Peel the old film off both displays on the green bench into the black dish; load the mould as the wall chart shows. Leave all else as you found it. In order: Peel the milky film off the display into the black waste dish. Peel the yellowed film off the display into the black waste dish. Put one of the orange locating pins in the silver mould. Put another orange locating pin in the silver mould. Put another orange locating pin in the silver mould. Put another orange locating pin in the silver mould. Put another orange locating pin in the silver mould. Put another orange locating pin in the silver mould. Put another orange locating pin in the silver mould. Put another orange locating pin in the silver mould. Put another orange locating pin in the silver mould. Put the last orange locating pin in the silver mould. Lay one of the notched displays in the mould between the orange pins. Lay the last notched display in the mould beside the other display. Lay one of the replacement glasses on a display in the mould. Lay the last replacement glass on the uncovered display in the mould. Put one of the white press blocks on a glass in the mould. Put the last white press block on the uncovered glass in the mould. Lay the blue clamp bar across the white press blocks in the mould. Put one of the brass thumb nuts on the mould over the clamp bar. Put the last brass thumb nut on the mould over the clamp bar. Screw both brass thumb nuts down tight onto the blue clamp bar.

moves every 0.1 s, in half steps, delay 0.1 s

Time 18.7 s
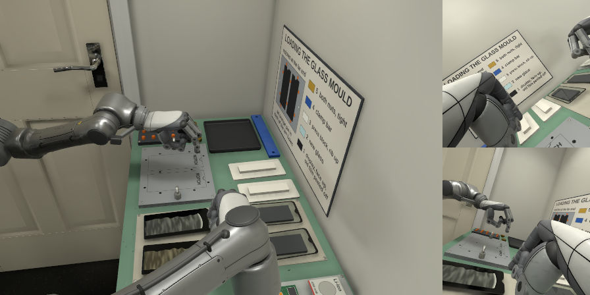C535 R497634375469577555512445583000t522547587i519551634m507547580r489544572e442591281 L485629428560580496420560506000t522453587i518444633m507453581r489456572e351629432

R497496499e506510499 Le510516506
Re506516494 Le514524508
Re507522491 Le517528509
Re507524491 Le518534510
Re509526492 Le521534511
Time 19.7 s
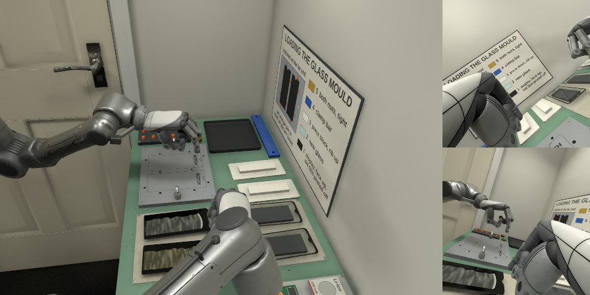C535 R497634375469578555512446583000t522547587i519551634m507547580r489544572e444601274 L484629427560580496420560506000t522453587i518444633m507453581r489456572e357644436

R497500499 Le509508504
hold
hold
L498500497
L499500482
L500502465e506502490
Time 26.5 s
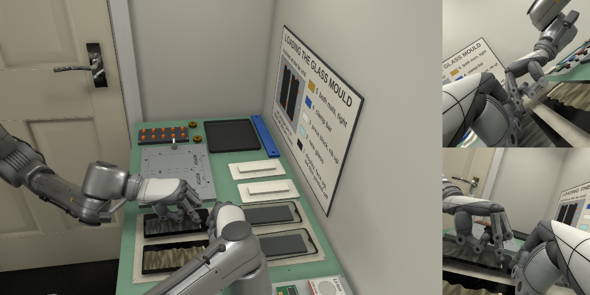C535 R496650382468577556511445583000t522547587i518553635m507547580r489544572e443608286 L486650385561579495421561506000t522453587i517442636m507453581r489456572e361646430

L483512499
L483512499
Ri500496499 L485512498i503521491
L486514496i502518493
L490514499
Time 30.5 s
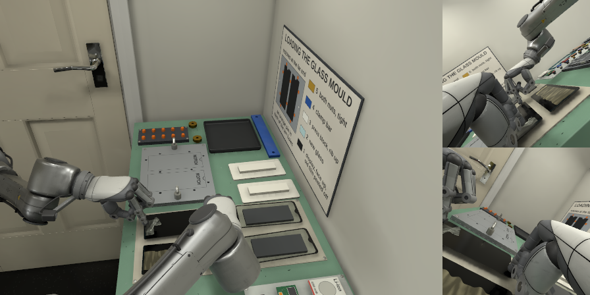C535 R496648383496587548492452587000t522547587i519547633m507547580r489544572e441607276 L457646382560580495420560506000t522453587i520454632m507453581r489456572e336647430

R489496509495500475500i500502501 L469516499e470494504
R492498507497500483500 L486522499i499495502
L497522499i500498501
Ri499502501 L505514501i500499500
Ri499502501 L509506504
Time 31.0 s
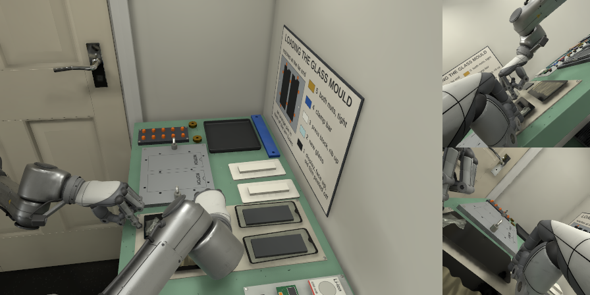C535 R495648384507588546485455588000t522547587i519550634m507547580r489544572e441607274 L454650382560580495420560506000t522452587i519449634m507453581r489456572e331646429

Ri499502501 L511500503
L510498501
L508500502
L505500501i499498501
L500498500
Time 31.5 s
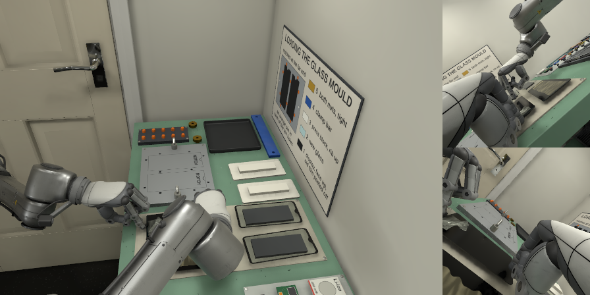C535 R495648384507588546485455588000t522547587i519552634m507547580r489544572e440607274 L456651382560580495420560506000t522453587i519451634m507453581r489456572e333646430

R498504501 L492494498
R498508501 L485490498
R497508499 L482482497501498497500i500499500
R497506499 L482472497500498493500
R497504499i500499500 L484454496499496487500
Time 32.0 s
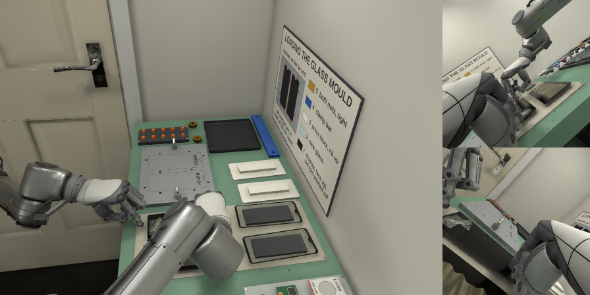C535 R495649384507588546485455588000t522547587i519552635m507547580r489544572e440608274 L453647381562579496422562506000t523452587i519449634m507453581r489456572e330646428

R498506501 L485438495499492479500i500501500e491502489
R498506501i500499500 L486432492500490477500i500502500e500500500
R498508501 L487434494500492477500i500501500e500500496
R497512499 L490448494499494482500i500499500e500500493
R496516500 L494466497498496489500e505502501
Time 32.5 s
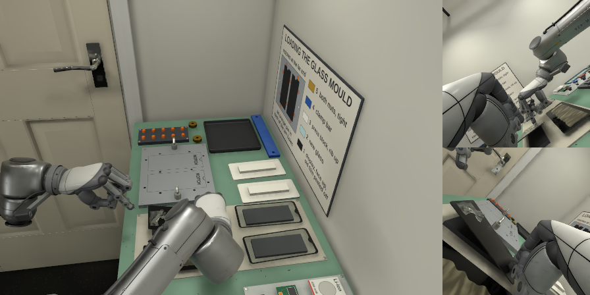C535 R495650384507588547485455588000t522547587i518552635m507547580r489544572e440608275 L451632380574567500433574501000t523452587i519449634m507453581r489456572e328646426

R496520500 L497482499499498494500e508502505
R497524502
R495528503 Li500498501
R495532503i501497499
Ri501496499
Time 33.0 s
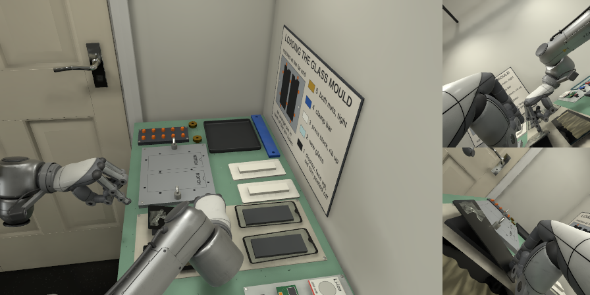C535 R495650383508588548485454587000t522547587i518554635m507547580r489544572e439609275 L450628380577564500436577500000t522452587i519449634m507453581r489456572e329646427

hold
Ri501494498
hold
hold
Ri501496499
Ri501496499 L501500502
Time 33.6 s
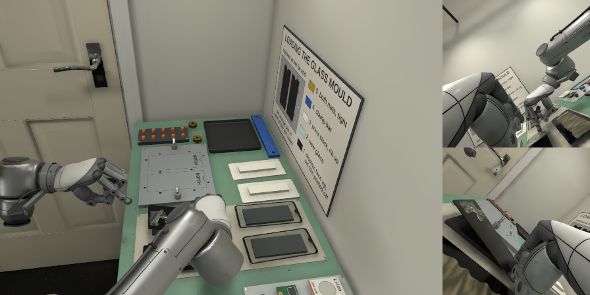C535 R495650384508588548485454587000t522547587i518554635m507547580r489544572e439609275 L450628380577564500436577500000t522452587i519449634m507453581r489456572e329647427

Ri501495499 L502500503
Ri501494498
Ri501493498
Ri501492497
hold
Lt500500502i499497501
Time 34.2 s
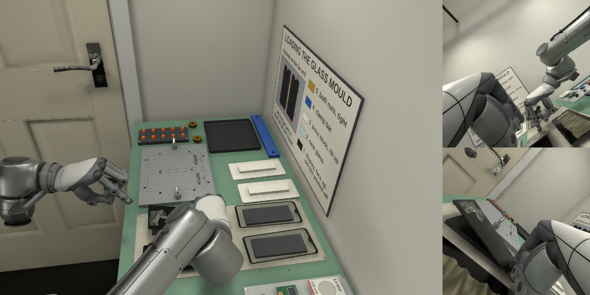C535 R495650384508587548485454587000t522547587i518552635m507547580r489544572e439609275 L450628380577564500436577499000t522452587i519449634m507453581r489456572e329647427

Ri501493498 Lt498501516i497482504
Lt494517539i497464504
Lt488546543i498455501
Lt489551528i500460497
Lt493537507i500472495
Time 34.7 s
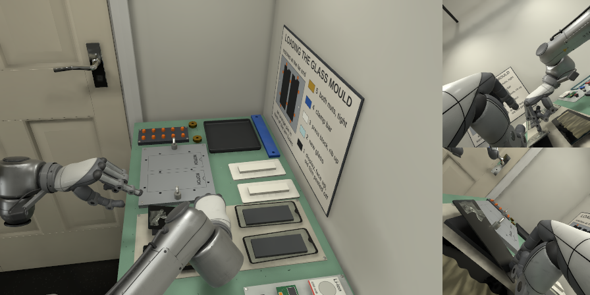C535 R495650384508587548485454587000t522547587i518553635m507547580r489544572e439609275 L450628380577564500436577500048t512492635i516402638m507453581r489456572e329647427

Lt497518498
Ri502491497 Li500494498
hold
L501502502t501495500i500502500
L501506502501500497500t501491501i500505500
L501510502501500495500t502489501i500507500
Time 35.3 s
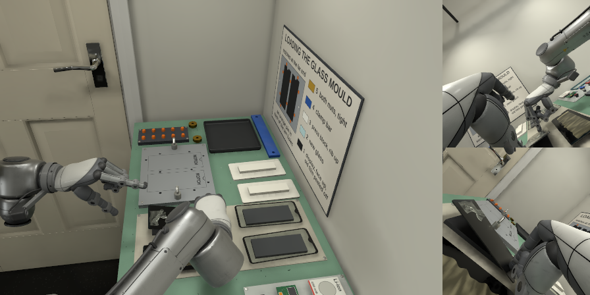C535 R495650384508587548485454587000t522547587i519553635m507547580r489544572e440609275 L450629380577564500436577500066t509506634i516395636m507453581r489456572e329647427

L501512502500498493500t502490500i500505499
L504512502499498494500t502490500i500504498
L504512502499500494500t502491500i500505499
L503514501500500493500t502491500i500507500
L501514502t502490500i500509500
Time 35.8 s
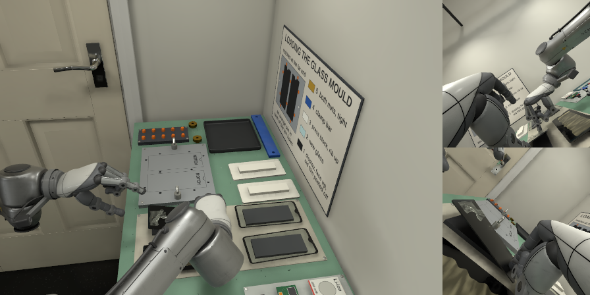C535 R495650384508587548486454587000t522547587i519553635m507547580r489544572e440609275 L451631380580559501441580499045t512490634i516405635m507453581r489456572e327646427

L502514503500500496500t502491500i500510500
Ri501491496 L504512502499500494500t501491500i500511500
L503512501500500493500t501492500i500511500
Ri502490496 L503512501500500493500t501493500i500511500
L503514501t501493500i500511500
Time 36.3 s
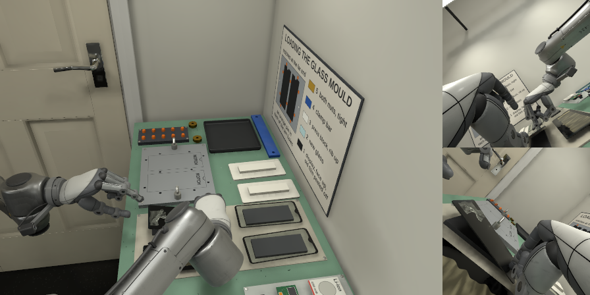C535 R495650384508587548485453587000t522547587i518553635m507547580r489544572e439609275 L452635380584555502445584499023t514476634i516421636m507453581r489456572e327646429

Ri502487494 L504512502500498496500t501493500i500506500
Ri502489495 L503512501500498493500t501497500i500504500
L503512501500500493500t500501500i500502500
Ri502488495 L502514503500500496500t500496499i500507498m500500499r500500499
L502512503500500496500t500499500i500501500
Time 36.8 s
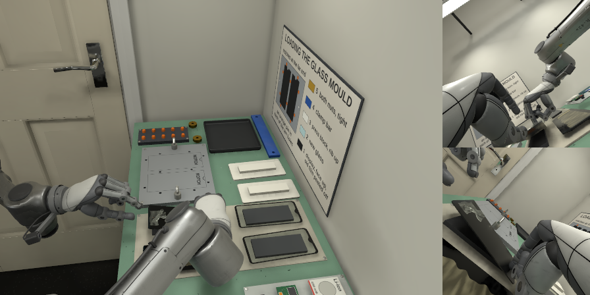C535 R495650384508587548485453587000t522547587i518553635m507547580r489544572e439609275 L453638380587550503450587499013t515471634i517430636m507453580r489456572e329645433

L503512501500500493500t500499500i500501500
Ri502487495 L503512501500498493500i500497501m500500501
Ri503486495 L505512501500498496500r500500501
Ri502487495 L506512503500500496500t500499500
L511512503500500496500
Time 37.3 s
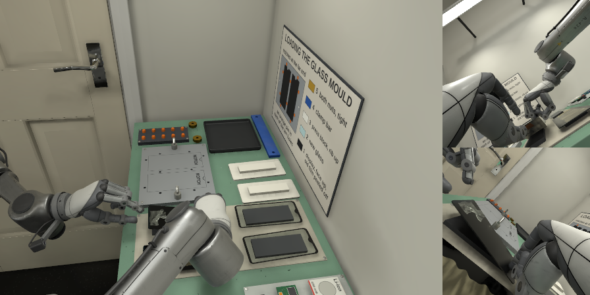C535 R496650384508587548486453587000t522547587i521553635m507547580r489544572e440609275 L454641380589545504455589498011t515469634i517430636m507453580r489456571e333645436

Ri500489496 L516510504
L524508505
Ri502491496 L526508505
L526506505
Ri502489496 L525506506
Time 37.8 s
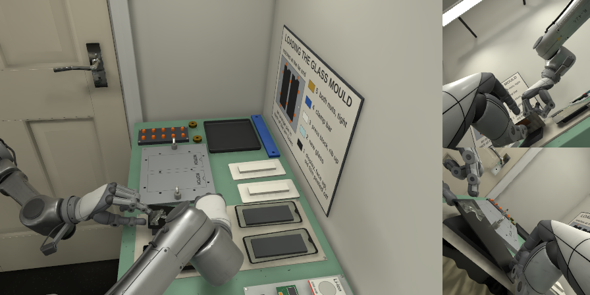C535 R495650384508587548485454587000t522547587i519553635m507547580r489544572e440609275 L459643381590544504456590498010t516468634i517430636m507453581r489456572e338646437

Ri502487495 L525506506
Ri502487495 L525508506
L525506506
Ri502489496 L522506506
L516504504
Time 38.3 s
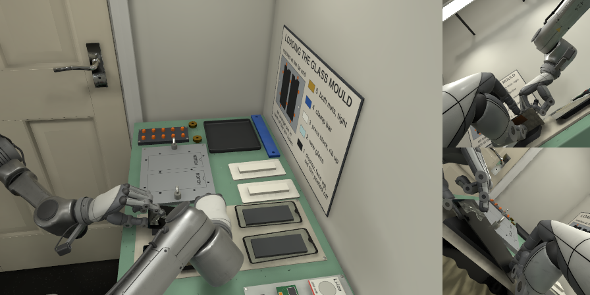C535 R495650384508587548485454587000t522547587i519552634m507547580r489544572e439609275 L466645383590544504456590498010t516468634i517430636m507453581r489456572e344646437

L508502502
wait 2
Ri502490496
hold
Ri501491497
L500502500
hold
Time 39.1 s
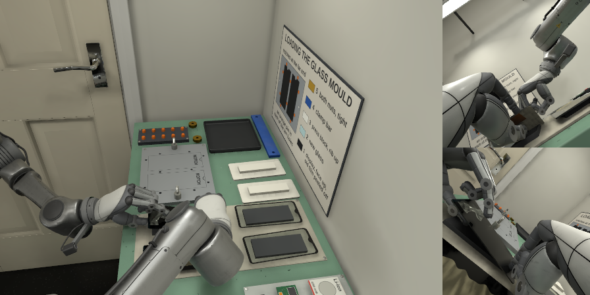C535 R495650384508588548485454587000t522547587i519552634m507547580r489544572e440609275 L467645383590544504456590498010t516468634i517430636m507453581r489456572e345646437

Ri502490496
hold
Ri502488495
Lt500497500i500505499
Lt501496500i500506499
Lt501496500i500506500
Lt500496500
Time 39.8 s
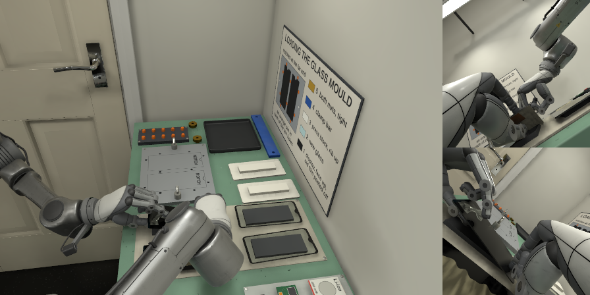C535 R495650384508587548485453587000t522547587i518553635m507547580r489544572e439609275 L467645383590544504456590498005t516465634i517435635m507453581r489456572e345646437

Ri502487495 Lt500497500i500504500
Lt501497500i501505500
Lt501496500i501505500
Ri502488495 Li501505500
Lt500497500i500505499
